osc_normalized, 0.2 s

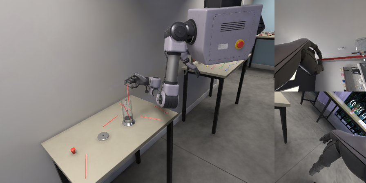R 587 -185 134, 6 1 -100, -56 -82 -4, 96, tips 15 -12 123, 26 105 124, 5 106 125, -16 106 122, -40 102 103. L 209 483 298, -67 74 -1, -65 -59 -47, 0, tips 15 -38 108, 21 -53 110, 5 -44 66, -12 -41 59, -28 -39 53. Base. Camera -819 598 763, 88 -15 -45, -21 -98 -8

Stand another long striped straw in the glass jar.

[0.000, 0.000, 0.000, 0.000, 0.000, 0.000, -1.00, 0.000, 0.000, 0.000, 0.000, 0.000, 0.000, 0.000, 0.000, 0.000, 0.000, 0.000, 0.000, 0.000, 0.000, 0.000, -0.001, -0.001, -0.251, 0.000, 0.000, 0.000, 1.00, 0.000, 0.000, 0.000, 0.000, 0.000, 0.000, 0.000, 0.000, 0.000, 0.000, 0.000, 0.000, 0.000, 0.000, 0.000, 0.000, 0.000, 0.000]
